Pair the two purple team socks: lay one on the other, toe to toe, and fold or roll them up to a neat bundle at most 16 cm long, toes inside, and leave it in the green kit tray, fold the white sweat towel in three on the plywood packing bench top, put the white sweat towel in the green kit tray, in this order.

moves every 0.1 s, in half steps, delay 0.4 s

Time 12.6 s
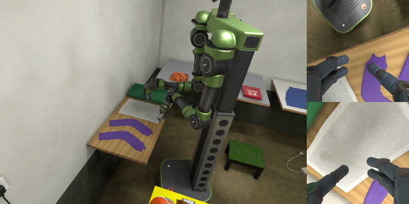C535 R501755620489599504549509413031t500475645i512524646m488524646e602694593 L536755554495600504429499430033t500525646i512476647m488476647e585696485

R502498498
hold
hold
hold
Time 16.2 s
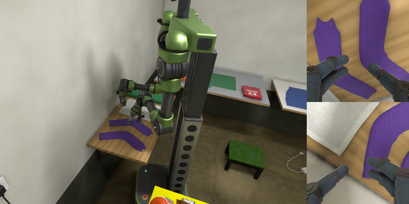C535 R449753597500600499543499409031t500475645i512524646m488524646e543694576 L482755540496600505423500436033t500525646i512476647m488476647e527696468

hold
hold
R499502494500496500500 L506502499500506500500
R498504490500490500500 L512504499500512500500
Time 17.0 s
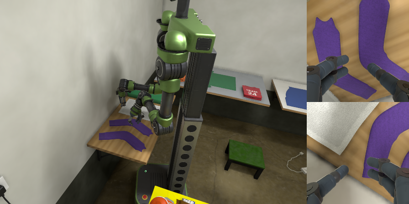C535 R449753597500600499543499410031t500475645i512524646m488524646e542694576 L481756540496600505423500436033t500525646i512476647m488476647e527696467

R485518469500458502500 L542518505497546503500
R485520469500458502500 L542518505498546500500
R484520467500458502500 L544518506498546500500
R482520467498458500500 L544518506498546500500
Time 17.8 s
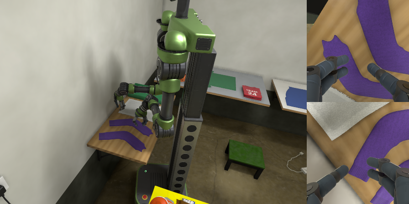C535 R444759589500600500574500432031t500475645i512524646m488524646e543694577 L492760542497600504404498473033t500525646i512476647m488476647e528695461

R483528469500462500500 L536526514498546498500
R483530469500464500500 L533528517498546498500
R481538471500470500500 L528534523498546498500
R479546472500474500500 L521540528498546498500
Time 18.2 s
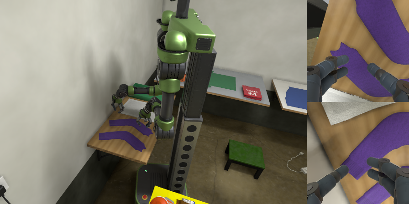C535 R441763583500600500588500452031t500475645i512524646m488524646e542695577 L499764543497600503400497500033t500525646i512476647m488476647e528695457

R480560476498480500500 L512554534498544498500
R483570479498484500500 L506566536498538498500
R489572486 L502570526498526498500
R496566493 L501564512
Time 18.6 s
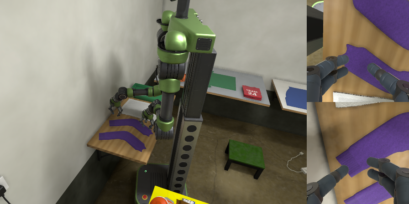C535 R438768578500600500596500472031t500475645i512524646m488524646e539695578 L505769546499600502404498527033t500525646i512476647m488476647e528695456

R499550496500498502500 L500550502
R502536500 L502538500
R502520500
L503510497
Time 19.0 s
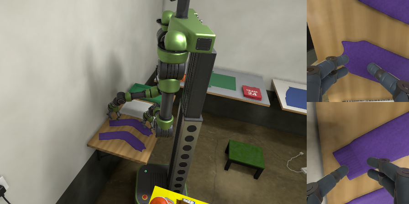C535 R435779575501600500598499482031t500475645i512524646m488524646e533695577 L506779552500600500412500548033t500525646i512476647m488476647e527696462

hold
Ri500500501m500500501 L502502498
Rt500499501
hold
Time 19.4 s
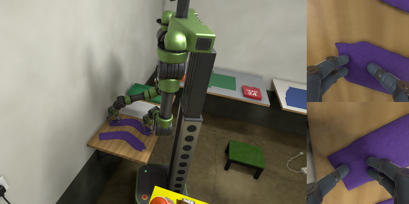C535 R434786574500600500599500483031t500476645i512524646m488524646e530696577 L506787552500600500413500550032t500525646i512476646m488476646e527696465

Rm500501501
Li500499501
Rt500498500 Lt500499499
Ri500501500 Lm500498501
L500504498i500498501
hold
Ri500501501 L502506498t500501501
L502506498
hold
Ri500502501
Rm500502501 Lm500498501
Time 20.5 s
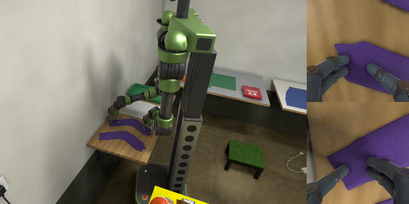C535 R434786574500600500599500483031t500475645i512523647m488523647e530696577 L506787552500600500413500550032t500525646i512477646m488476646e527696465

Rt500504500i500495500m500495500 Lt500495500i500504501m500504501
Li500505500m500504500
Rt500504500i500495500m500495500 Lt500494500i500505500m500505500
Rt500504500i500495500m500495500 Lt500494500i500505500m500505500
Rt500504500i500495500m500495500 Lt500494500i500505500m500505500
Rt500504500i500495500m500495500 Lt500494499i500505500m500504500
Rt500504500i500495500m500495500 Lt500494499i500504500m500504500
Rt500504500i500495500m500496500 Lt500494500i500504501m500504501
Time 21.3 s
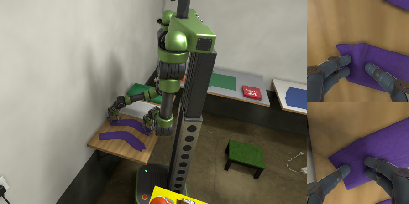C535 R434786574500600500599500483024t500478645i512520647m488519646e530696577 L507787552500600500413500550024t500521646i512480646m488480646e527696465

Rt500504500i500495500m500496500 Li500504500
Rt500504500i500495500m500496500 Lt500495500i500504500m500504500
Rt500504500i500495500m500496500 Lt500494499i500505500m500505500
Rt500504500i500495500m500496500 Lt500494499
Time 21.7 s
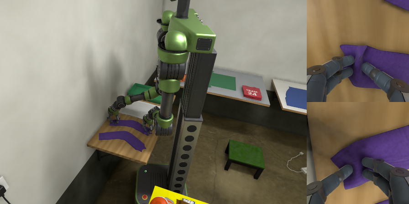C535 R434786574500600500599500483015t500483645i512515646m488514646e530696577 L506787552500600500413500550012t500514645i512486646m488485646e527696465

Rt500504500i500495500m500496500 Lt500494499i500504500m500504500
Rt500504500i500495500m500495500 Lt500499499i500505500m500504500
Rt500504500i500499500m500495500 Lt500500499m500505500
Rt500504500m500495500 Li500501500m500505500
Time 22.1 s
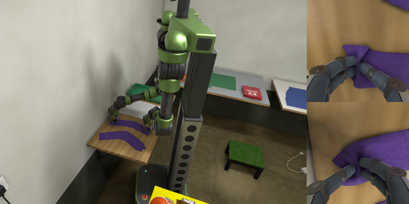C535 R434786574500600500599500483006t500487645i512511647m488510646e530696577 L506787552500600500413500550003t500510646i512490646m488490646e527696465

Rt500505500m500494500 Lm500505500
Rt500503499i500497499m500497499 Lm500505500
Rt500506497i500493498m500494497 Lt500496498i500502499m500502499
Rt500510495i500490497m500491496 Lt500493497i500505498m500503498
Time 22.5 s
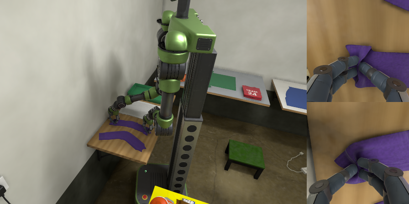C535 R434786574500600500599500483000t500491646i512508647m488506647e531696577 L506787552500600500413500550000t500511646i512494647m488494647e527696465

Ri500491497 Lt500489496i500507497m500505497
R502506500
Lt500490496
hold
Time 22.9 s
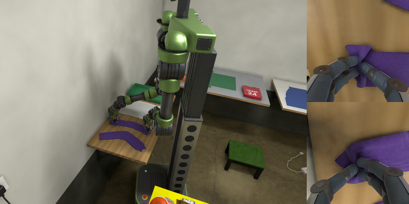C535 R434786574499600500599501483000t500492646i512507647m488506647e531696577 L506787552500600500413500550000t500511646i512494646m488496647e527696465

hold
R501494496 L498492492
R500478490 L495476487
R498454482 L489452480
R496432474 L488430476m500506497
R496414466 L485414469
R497406460 L483406463
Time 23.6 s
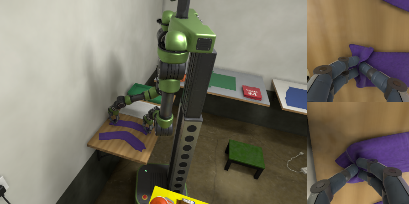C535 R434786574500600500599500483000t500492645i512506647m488505647e531696577 L506786552500600500413500550000t500510646i512494646m488495646e527696465

R496400454 L478400458
R493404448 L475404452
R486434436 L472434439
R481472422 L469474425
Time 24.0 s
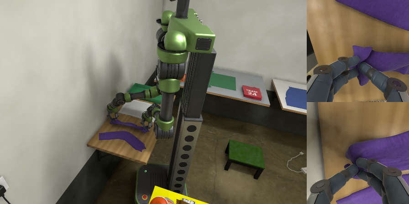C535 R433774570500600500599500483000t500492645i512506647m488505647e533696578 L504774548500600500413500550000t500510645i512494646m488496646e528695458

R475516415 L471516416
R475542415 L473544416
R475558417 L475560417
R476562419 L475566417
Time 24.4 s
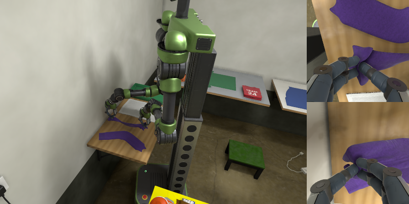C535 R432760560500600500599500483000t500492645i512506647m488505647e533695578 L499760539500600500413500550000t500510645i512494646m488496646e531694448

R476564421 L476566421
R480566429 L480566429
R486564448 L486564448500500500500
R491560469 L493560469
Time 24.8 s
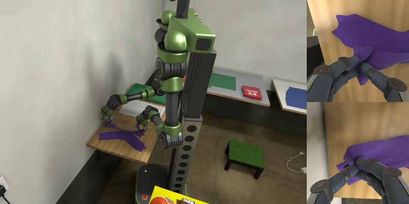C535 R427767546500600501599500483000t500492645i512506647m488505647e525696576 L494767525500600500413500550000t500510645i512494646m488496646e537691438

R497552486 L497552486
R499544496 L499542496
R502528500 L500526500
hold
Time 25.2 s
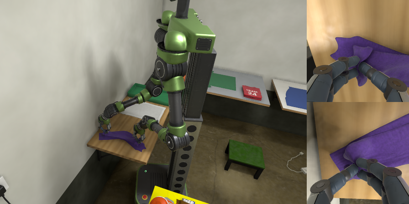C535 R424778534500600500599500483000t500492645i512506647m488505647e514694570 L491778513500600500413500550000t500510645i512494646m488496646e544689435

L502504500
hold
hold
hold
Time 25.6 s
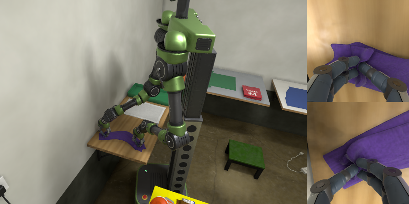C535 R423785533500600500599500483000t500492645i512506647m488505647e510694568 L490785512500600500413500550000t500510645i512494646m488496646e544689437

hold
hold
L500500502
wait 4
R502498500
hold
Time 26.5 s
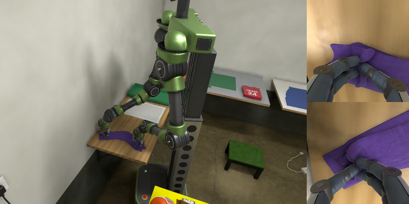C535 R423785533500600500599500483000t500492645i512506647m488505647e510694568 L490785512500600500413500550000t500510645i512494646m488496646e544689438

hold
R500500502
R502498500
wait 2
R502500502
hold
Rt500507496i500495497m500494497 Lt500493497i500505498m500504498
Rt500497499i500504499m500505499 Lt500502499i500495500m500495500
Rt500485500i500516500m500517500 Lt500513500i500484501m500483501
Rt500480501i500521501m500520500 Lt500518501i500480501m500479501
Rm500518501 Li500484500m500483500
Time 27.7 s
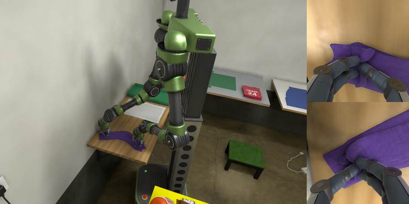C535 R423785533500600500599500483000t500492645i512506647m488505647e510694568 L490785512500600500413500550000t500510645i512494646m488495646e544689438

Rm500510500 Lt500508500i500491500
Lm500496500
hold
hold
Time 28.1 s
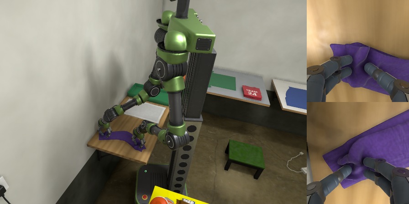C535 R424785533500600500599500483026t500477645i512521647m488520646e510694568 L490785512500600500413500550027t500523646i512479647m488479647e544689438

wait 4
R500500502
R500496502
R502486502 L502502502
R502474502
R502462502 L502504502
R502458500 L502504500
